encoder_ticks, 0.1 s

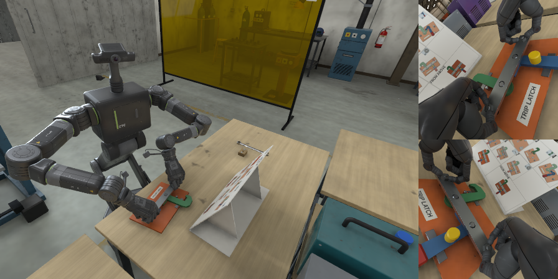R joints 97 52 -107 93 98 -39 -11, 539 -208 29, 0 0 -100, 67 74 0, 5, tips 17 32 106, 18 60 108, 7 44 71, -10 40 63, -21 39 57. L joints 72 20 -78 107 38 -85 68, 470 -21 29, -1 0 -100, -97 25 1, 5, tips 18 -32 106, 19 -60 108, 7 -44 71, -10 -40 63, -21 -39 57. Torso joints 274. Base. Camera 1084 -479 818, -55 63 -56, 73 68 6
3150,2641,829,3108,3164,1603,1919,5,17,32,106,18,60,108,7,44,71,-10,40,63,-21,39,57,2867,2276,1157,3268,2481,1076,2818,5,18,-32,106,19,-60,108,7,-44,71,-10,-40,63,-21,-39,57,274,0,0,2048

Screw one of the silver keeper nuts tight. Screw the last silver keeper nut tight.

3176,2648,798,3181,2934,1604,2288,0,20,54,94,23,37,93,7,44,68,-10,40,61,-20,40,55,2876,2317,1158,3269,2549,1195,2647,0,20,-54,94,23,-39,94,7,-44,68,-10,-40,60,-20,-39,55,272,0,0,2048
